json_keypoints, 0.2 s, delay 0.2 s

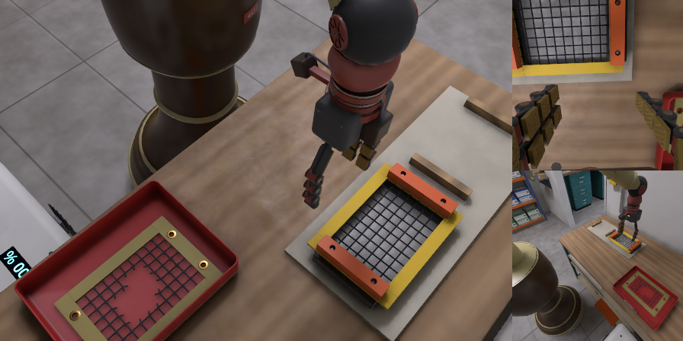R 607 -405 974, 0 0 -100, -19 -98 0, 90. Base. Camera 720 -803 1580, -29 47 -83, 85 53 0
{"arm": {"points": [606.9, -405.2, 1094.2, 617.6, -350.8, 974.4, 596.2, -458.9, 974.1]}, "base": [0.0, 0.0, 0.000]}

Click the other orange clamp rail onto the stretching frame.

{"done": true}
